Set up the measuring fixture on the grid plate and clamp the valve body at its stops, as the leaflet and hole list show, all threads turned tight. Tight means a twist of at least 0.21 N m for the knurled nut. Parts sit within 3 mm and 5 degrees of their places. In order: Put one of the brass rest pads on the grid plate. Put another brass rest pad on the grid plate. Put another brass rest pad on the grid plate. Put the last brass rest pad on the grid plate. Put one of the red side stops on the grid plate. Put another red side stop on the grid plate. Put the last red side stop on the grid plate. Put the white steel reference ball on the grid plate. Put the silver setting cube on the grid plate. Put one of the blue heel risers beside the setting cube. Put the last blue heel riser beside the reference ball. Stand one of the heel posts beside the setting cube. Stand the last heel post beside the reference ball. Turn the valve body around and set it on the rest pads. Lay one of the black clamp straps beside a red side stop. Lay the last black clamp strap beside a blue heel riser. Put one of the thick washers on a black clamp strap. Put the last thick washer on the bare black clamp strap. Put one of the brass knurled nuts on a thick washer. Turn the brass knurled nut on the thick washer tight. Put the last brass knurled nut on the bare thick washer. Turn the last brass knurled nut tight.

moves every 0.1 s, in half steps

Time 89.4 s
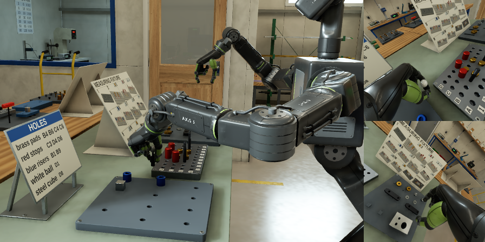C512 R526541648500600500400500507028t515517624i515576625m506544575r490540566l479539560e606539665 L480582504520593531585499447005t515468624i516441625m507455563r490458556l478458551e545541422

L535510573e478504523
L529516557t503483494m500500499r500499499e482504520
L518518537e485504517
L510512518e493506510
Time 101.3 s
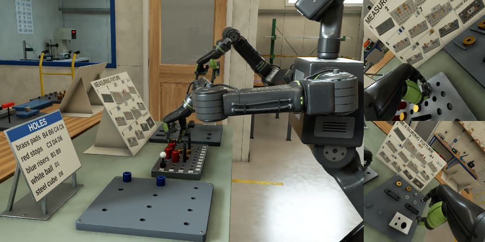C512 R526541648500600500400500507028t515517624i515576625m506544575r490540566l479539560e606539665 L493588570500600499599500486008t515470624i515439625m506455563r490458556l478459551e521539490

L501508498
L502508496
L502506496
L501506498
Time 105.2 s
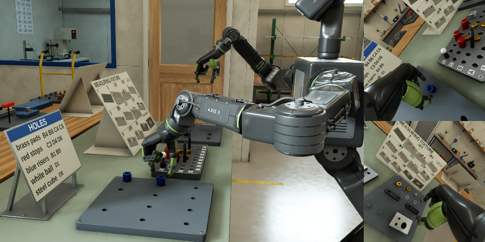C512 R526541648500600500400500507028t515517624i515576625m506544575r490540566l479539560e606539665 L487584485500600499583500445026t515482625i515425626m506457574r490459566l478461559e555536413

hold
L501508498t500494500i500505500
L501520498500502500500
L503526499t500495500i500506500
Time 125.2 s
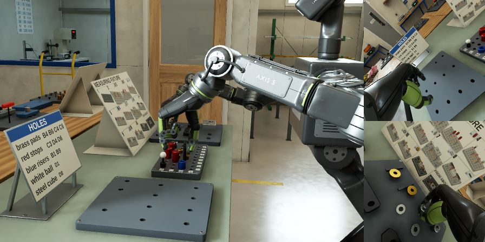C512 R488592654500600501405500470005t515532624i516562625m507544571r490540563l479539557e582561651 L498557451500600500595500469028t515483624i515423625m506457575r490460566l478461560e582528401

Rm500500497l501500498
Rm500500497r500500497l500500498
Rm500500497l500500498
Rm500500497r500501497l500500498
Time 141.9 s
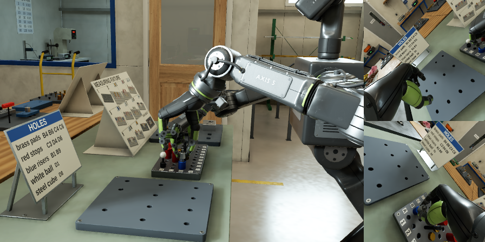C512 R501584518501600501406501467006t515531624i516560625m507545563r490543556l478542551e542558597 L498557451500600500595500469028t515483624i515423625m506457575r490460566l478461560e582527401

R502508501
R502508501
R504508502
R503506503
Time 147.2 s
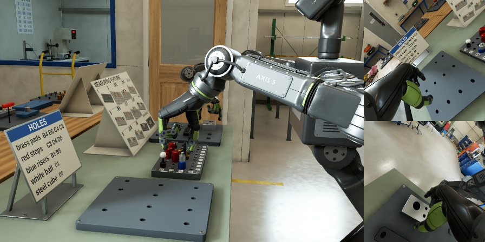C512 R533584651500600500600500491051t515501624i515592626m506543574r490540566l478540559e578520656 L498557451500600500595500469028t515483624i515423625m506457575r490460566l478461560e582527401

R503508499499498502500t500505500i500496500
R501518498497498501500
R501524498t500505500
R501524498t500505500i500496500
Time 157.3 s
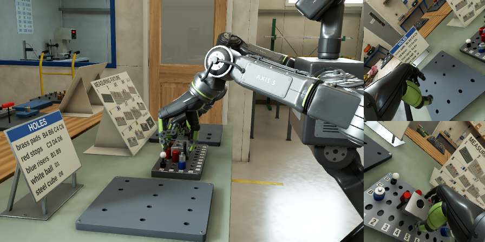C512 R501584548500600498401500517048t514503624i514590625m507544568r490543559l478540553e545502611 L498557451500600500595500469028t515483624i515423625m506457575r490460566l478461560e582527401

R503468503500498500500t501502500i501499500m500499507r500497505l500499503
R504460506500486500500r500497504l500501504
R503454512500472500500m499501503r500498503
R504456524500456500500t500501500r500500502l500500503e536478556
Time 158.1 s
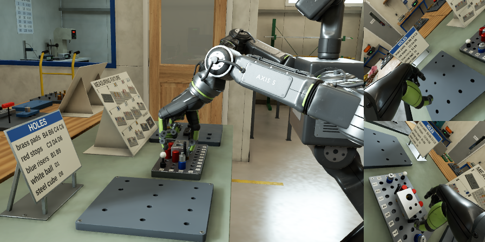C512 R502571557501600498408500461045t515506624i515588625m506543574r490540565l478540559e558498632 L499557451500600500595500469028t515483624i515423625m506457575r490460566l478461560e582527401

R504494548500440500500l501499501
R505498546501442503500
R505500546501442503500e520564547
R507504547500440500500
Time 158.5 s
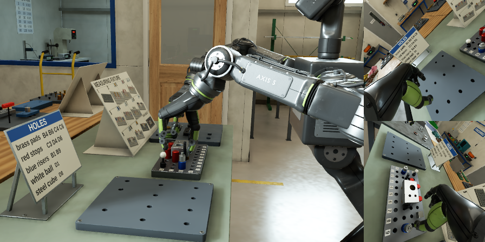C512 R503571569501600499437500422045t515506624i515588625m506543574r490540566l479539560e564507644 L498557451500600500595500469028t515483624i515423625m506457575r490460566l478461560e582527401

R507506552500436500500
R507506552502434501500
R507506552502434501500
R508508550500434500500
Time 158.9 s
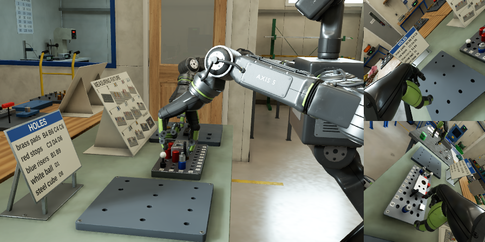C512 R504573580501600500480500402045t515506624i515588625m506543574r490540566l479539560e565519648 L498557451500600500595500469028t515483624i515423625m506457575r490460566l478461560e582527401

R507508552500434500500e482522487
R507508552501434503500e477514483
R505508551501434503500e474514479
R505508551502434501500e469508472
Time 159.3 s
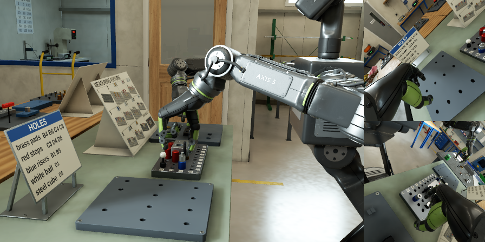C512 R505575591500600500528500404045t515506624i515588625m506543574r490540566l479539560e562523645 L498557451500600500595500469028t515483624i515423625m506457575r490460566l478461560e582527401

R507510552503434499500e469508471
R507508552502434501500e471502471
R506506553502434501500e472494470
R506510553502436501500e474494470
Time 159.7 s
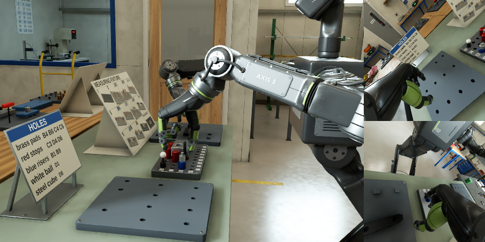C512 R506577602500600499570500429045t515506624i515588625m506543574r490540566l479539560e556524639 L498557451500600500595500469028t515483624i515423625m506457575r490460566l478461560e582527401

R507512552502434501500
R505508551502434501500
R507512552502434501500e481492478
R506514553504442502500
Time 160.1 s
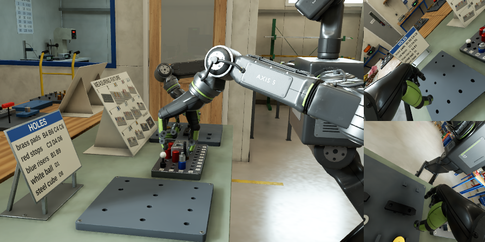C512 R507580612500600498595500469045t515506624i515588625m506543574r490540566l479539560e553524635 L498557451500600500595500469028t515483624i515423625m506457575r490460566l478461560e582527401

R505514551504454502500
R505520546503470499500e501502498
R505526537e502506501
R504522526e499510502
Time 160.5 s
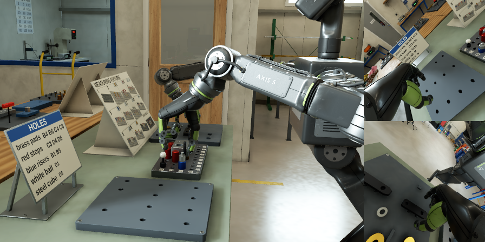C512 R508584621500600499599500486045t515506624i515588625m506543574r490540566l479539560e553524635 L498557451500600500595500469028t515483624i515423625m506457575r490460566l478461560e582527401

R503512512e504506502
R502504505
hold
hold
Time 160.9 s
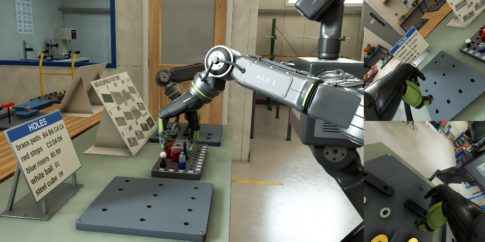C512 R508586622500600500599500486045t515506624i515588625m506543574r490540566l479539560e553525635 L499557451500600500595500469028t515483624i515423625m506457575r490460566l478461560e582527401

hold
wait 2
R502500501t500505500i500495500
hold
R502502501i500495500
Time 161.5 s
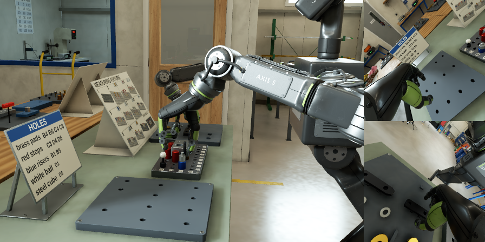C512 R508586622500600500599500486039t515510624i515583625m506543574r490540566l479539560e553525635 L498557451500600500595500469028t515483624i515423625m506457575r490460566l478461560e582527401

R502504501t500504500i500495500
R502506501t500504500i500495500
R502508501i500495500
R504508502t500504500i500495500
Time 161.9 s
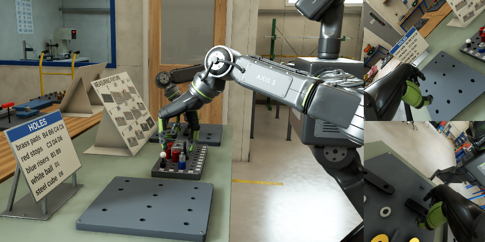C512 R508588622500600500599500486032t515514624i515577625m506543574r490540566l479539560e552526635 L498557451500600500595500469028t515483624i515423625m506457575r490460566l478461560e582527401

R504508502t500504500i500495500
R502508501t500504500i500495500
R502508501t500504500i500495500
R502508501t500504500i500495500
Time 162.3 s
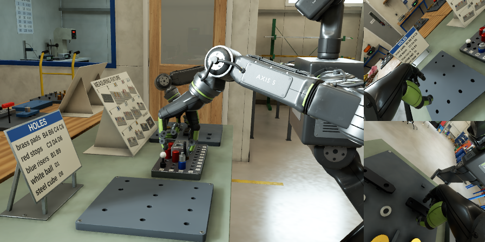C512 R508590622500600500599500486024t515519624i515571625m506543574r490540566l479539560e552527635 L498557451500600500595500469028t515483624i515423625m506457575r490460566l478461560e582527401

R504508502t500504500i500495500
R502506501t500504500i500495500
R502504501t500504500i500495500
R502504501t500504500i500495500
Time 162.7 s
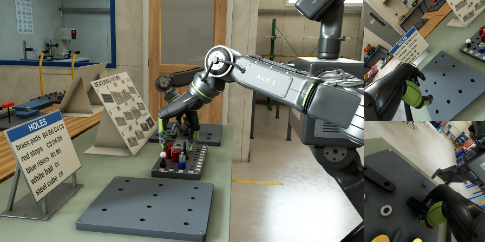C512 R507591622500600500599500486016t515523624i515566626m506543574r490540566l479539560e552528634 L498557451500600500595500469028t515483624i515423625m506457575r490460566l478461560e582527401

R504502502t500504500i500495500
Rt500505500i501494500
Rt500505500i500499500
Rt500501500i500497499
Rt500508498i501490497m500500499r500500499l500500499
Rt501515495i503482494m500500497r500500497l500500497
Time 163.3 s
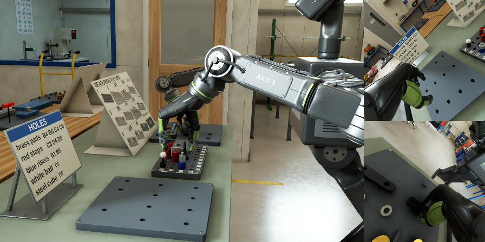C512 R508592622500600500599500486011t515527625i515562626m506543574r490540566l479539560e552528634 L498557451500600500595500469028t515483624i515423625m506457575r490460566l478461560e582527401

Rt502520494i504479492l501500497
Rm500500497r500500497
Rt502520494i503480492m500500497r500500497l501501497
R502496501m500500497
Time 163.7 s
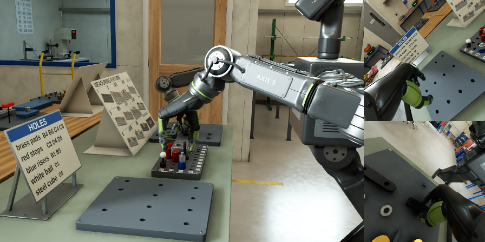C512 R508592622500600500599500486010t515527624i516561625m507543570r490540562l479539556e552528634 L498557451500600500595500469028t515483624i515423625m506457575r490460566l478461560e582527401

R502490501m500500497r500500497l500500498
R503478499499502502500m500500497r500500497l500500498
R502466486499512502500
R501456470500528500500m500500497r500501498l500501498
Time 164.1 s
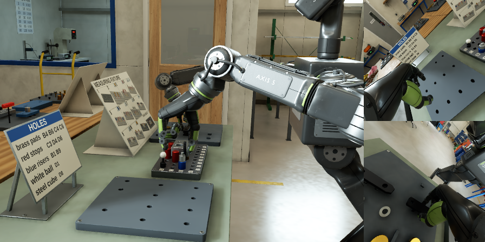C512 R507588621500600499598500483010t515527624i515561625m507544566r491540558l479540553e553527635 L498557451500600500595500469028t515483624i515423625m506457575r490460566l478461560e582527401

R501458454500546500500e501484503
R501464445500558500500e509482509
R499472440500564500500m500501498r499501499l500501499e514488513
R499478440498566499500e514498517
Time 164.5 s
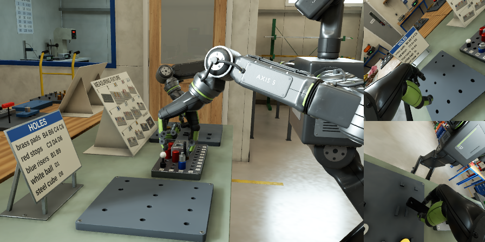C512 R507581609500600501584501446010t515527624i515561625m507544564r490541557l479541552e554523637 L498557451500600500595500469028t515483624i515423625m506457575r490460566l478461560e582527401

R500476438497566501500e520492523
R500480438497566501500i503480493r500501499
R500484438497564501500
R498480437497564501500
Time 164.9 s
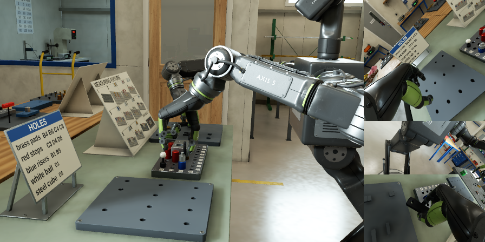C512 R506577596500600500549500413010t515527624i515561626m507545563r490542556l478541551e559522642 L498557451500600500595500469028t515483624i515423625m506457575r490460566l478461560e582528401

R499482436497566501500e527486523
R499482436499566502500e526480521
R499482436499566502500e520474514
R499482436497566501500e516468508
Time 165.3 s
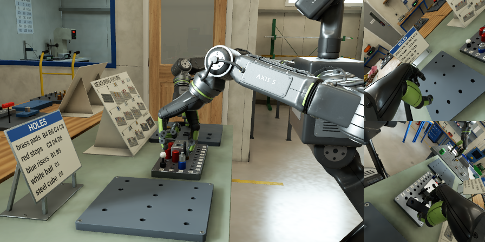C512 R506574582500600501504501400010t515527624i515561626m507545563r490542556l478541551e563518646 L498557451500600500595500469028t515483624i515423625m506457575r490460566l478461560e582527401

R499482436497566501500
R498482437499566502500
R498482437499564502500
R499482440499562502500e493418462
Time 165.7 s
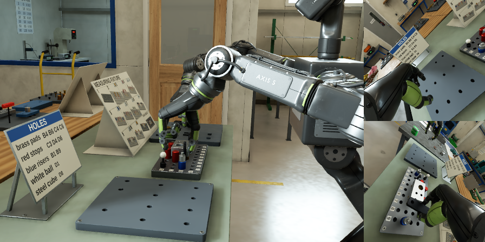C512 R505571568500600501456501410010t515527624i515561626m507545563r490542556l478541551e564508643 L498557451500600500595500469028t515483624i515423625m506457575r490460566l478461560e582528401

R499484445499558502500e492398441
R500484447499556502500e491396423
R501486450499554502500e488416420
R501486450497552501500e483450433
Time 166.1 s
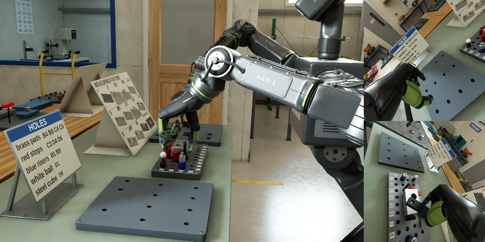C512 R504568557500600501427500432010t515527624i515561626m507545563r490542556l478541551e562488629 L498557451500600500595500469028t515483624i515423625m506457575r490460566l478461560e582527401

R498486451497554501500e476474438
R498486446498560499500e471476423
R497486439500564500500
R497490435499564502500e462496406
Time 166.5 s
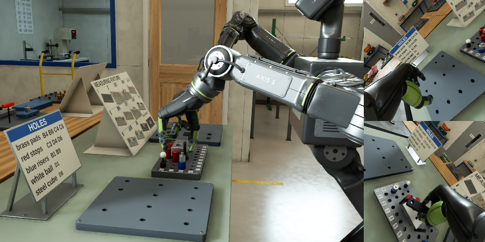C512 R503566544500600500404500473010t515527624i515561626m507545563r490542556l478541551e557482612 L498557451500600500595500469028t515483624i515423625m506457575r490460566l478461560e582527401

R498496433499564502500e453526415
R498506437498554499500e458532415
R500516443500540500500e469524413
R501524459499522502500e474528442
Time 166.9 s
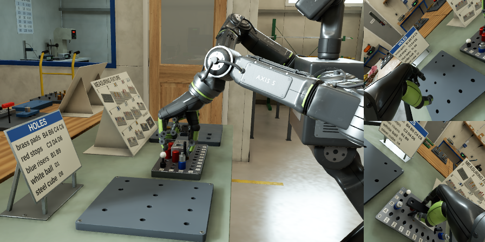C512 R502567530500600500401500512010t515527624i515561626m507545563r490542556l478541551e549487594 L498557451500600500595500469028t515483624i515423625m506457575r490460566l478461560e581527401

R502532477e474540475
R502524492e482532492
R502510501
hold
